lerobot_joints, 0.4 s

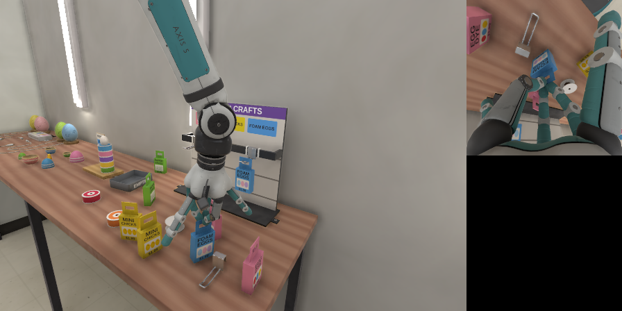R joints 19 35 118 21 29 -114, 500 -100 117, 4 17 -98, 23 96 18, 0, tips 0 -7 145, 106 -34 135, 6 6 147, -6 6 147, -107 -35 134. Torso joints 823. Base. Camera 176 -453 422, 73 61 -29, 65 -76 4
{"j1.pos": 18.6, "j2.pos": 34.7, "j3.pos": 118.3, "j4.pos": 21.3, "j5.pos": 29.4, "j6.pos": -113.6, "grip.pos": 0, "thumb_x.pos": 0.0, "thumb_y.pos": -6.7, "thumb_z.pos": 145.5, "index_x.pos": 106.5, "index_y.pos": -34.4, "index_z.pos": 134.9, "middle_x.pos": 5.9, "middle_y.pos": 6.1, "middle_z.pos": 146.9, "ring_x.pos": -6.0, "ring_y.pos": 6.4, "ring_z.pos": 146.9, "little_x.pos": -107.3, "little_y.pos": -35.3, "little_z.pos": 134.1, "t1.pos": 822.5, "forward.pos": 0.0, "left.pos": 0.0, "turn_left.pos": 0.0}

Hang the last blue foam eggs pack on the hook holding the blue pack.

{"j1.pos": 18.8, "j2.pos": 34.0, "j3.pos": 118.5, "j4.pos": 20.9, "j5.pos": 30.0, "j6.pos": -113.4, "grip.pos": 0, "thumb_x.pos": 0.0, "thumb_y.pos": 5.0, "thumb_z.pos": 138.1, "index_x.pos": 100.5, "index_y.pos": -32.4, "index_z.pos": 139.9, "middle_x.pos": -2.7, "middle_y.pos": -3.3, "middle_z.pos": 138.8, "ring_x.pos": 3.0, "ring_y.pos": -4.6, "ring_z.pos": 138.9, "little_x.pos": -101.3, "little_y.pos": -33.3, "little_z.pos": 139.1, "t1.pos": 822.6, "forward.pos": 0.0, "left.pos": 0.0, "turn_left.pos": 0.0}
